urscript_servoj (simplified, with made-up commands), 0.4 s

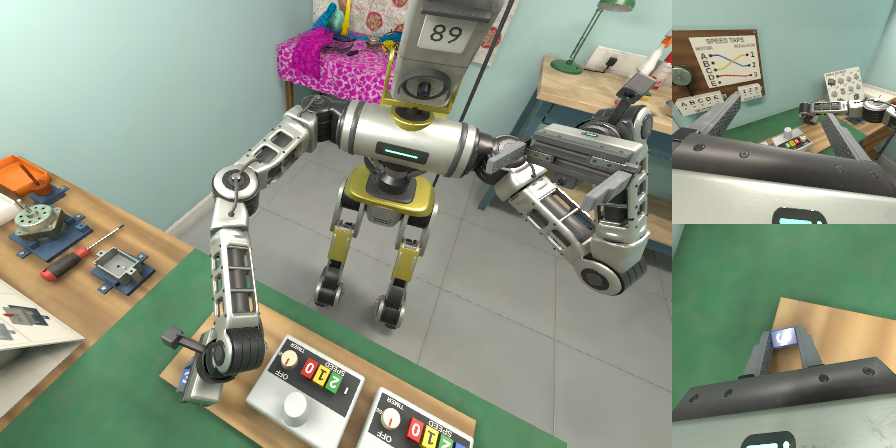R joints 87 16 -103 48 -118 89 110, 624 -277 31, 16 -58 -80, -96 -27 0, 31. L joints 65 49 4 139 -99 83 19, 350 171 445, 77 -63 -7, -62 -74 -25, 110. Torso joints 324. Base. Camera 711 -8 678, -65 -13 -75, -28 96 8
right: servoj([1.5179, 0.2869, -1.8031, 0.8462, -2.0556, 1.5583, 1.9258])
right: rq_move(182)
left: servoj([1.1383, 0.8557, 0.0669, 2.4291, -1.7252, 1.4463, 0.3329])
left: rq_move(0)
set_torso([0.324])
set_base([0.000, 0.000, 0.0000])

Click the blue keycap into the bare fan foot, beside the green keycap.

right: servoj([1.6132, 0.3522, -1.7854, 1.0204, -2.0460, 1.6114, 1.8811])
right: rq_move(206)
